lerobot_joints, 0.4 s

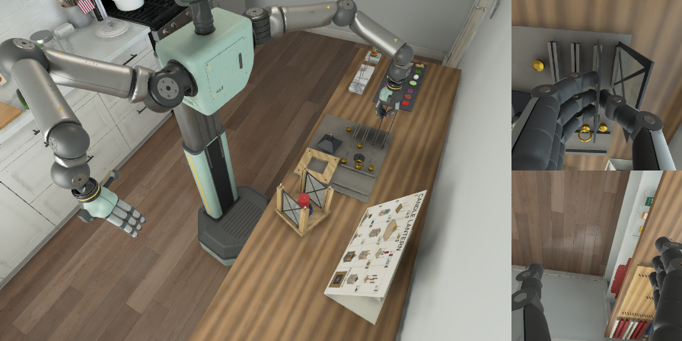R joints 40 138 -50 121 -71 30 67, 201 -592 424, 1 0 -100, 91 41 1, 126, tips 0 -75 145, 23 74 147, 0 74 147, -23 74 147. L joints 94 55 -122 61 -65 15 -71, 562 543 172, 0 0 -100, 99 16 0, 0, tips 0 9 144, 23 -7 146, 0 -6 146, -23 -6 147. Torso joints 931. Base. Camera 810 -639 1188, -41 44 -80, 78 62 -6
{"right_j1.pos": 40.1, "right_j2.pos": 138.4, "right_j3.pos": -49.8, "right_j4.pos": 121.1, "right_j5.pos": -71.1, "right_j6.pos": 30.1, "right_j7.pos": 67.0, "right_grip.pos": 100, "right_thumb_x.pos": 0.0, "right_thumb_y.pos": -75.3, "right_thumb_z.pos": 145.1, "right_index_x.pos": 23.0, "right_index_y.pos": 73.7, "right_index_z.pos": 146.7, "right_middle_x.pos": 0.0, "right_middle_y.pos": 73.7, "right_middle_z.pos": 146.7, "right_ring_x.pos": -23.0, "right_ring_y.pos": 73.7, "right_ring_z.pos": 146.7, "left_j1.pos": 93.9, "left_j2.pos": 54.6, "left_j3.pos": -121.5, "left_j4.pos": 61.1, "left_j5.pos": -65.4, "left_j6.pos": 15.2, "left_j7.pos": -71.3, "left_grip.pos": 0, "left_thumb_x.pos": 0.0, "left_thumb_y.pos": 8.7, "left_thumb_z.pos": 144.2, "left_index_x.pos": 23.0, "left_index_y.pos": -6.5, "left_index_z.pos": 145.8, "left_middle_x.pos": 0.0, "left_middle_y.pos": -6.2, "left_middle_z.pos": 145.9, "left_ring_x.pos": -23.0, "left_ring_y.pos": -5.7, "left_ring_z.pos": 146.6, "t1.pos": 930.9, "forward.pos": 0.0, "left.pos": 0.0, "turn_left.pos": 0.0}

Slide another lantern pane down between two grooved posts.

{"right_j1.pos": 40.2, "right_j2.pos": 138.4, "right_j3.pos": -49.9, "right_j4.pos": 121.1, "right_j5.pos": -71.1, "right_j6.pos": 30.1, "right_j7.pos": 66.9, "right_grip.pos": 100, "right_thumb_x.pos": 0.0, "right_thumb_y.pos": -75.3, "right_thumb_z.pos": 145.1, "right_index_x.pos": 23.0, "right_index_y.pos": 73.6, "right_index_z.pos": 146.8, "right_middle_x.pos": 0.0, "right_middle_y.pos": 73.6, "right_middle_z.pos": 146.8, "right_ring_x.pos": -23.0, "right_ring_y.pos": 73.6, "right_ring_z.pos": 146.8, "left_j1.pos": 95.7, "left_j2.pos": 55.5, "left_j3.pos": -121.3, "left_j4.pos": 62.4, "left_j5.pos": -67.1, "left_j6.pos": 14.7, "left_j7.pos": -71.4, "left_grip.pos": 0, "left_thumb_x.pos": 0.0, "left_thumb_y.pos": -14.9, "left_thumb_z.pos": 130.2, "left_index_x.pos": 23.0, "left_index_y.pos": 5.2, "left_index_z.pos": 140.0, "left_middle_x.pos": 0.0, "left_middle_y.pos": 5.7, "left_middle_z.pos": 140.8, "left_ring_x.pos": -23.0, "left_ring_y.pos": 9.2, "left_ring_z.pos": 139.6, "t1.pos": 931.0, "forward.pos": 0.2, "left.pos": 0.1, "turn_left.pos": 0.0}
